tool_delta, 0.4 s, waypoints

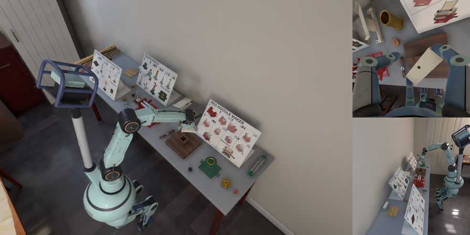R 63 1212 966, 5 89 44, -6 45 -89, 83, tips 0 -35 145, 53 25 147, -50 23 147. Base. Camera 1396, -1 76 65, 100 2 0

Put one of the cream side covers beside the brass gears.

R376429543501476463485t500500499i485496500m515498500 B500500500
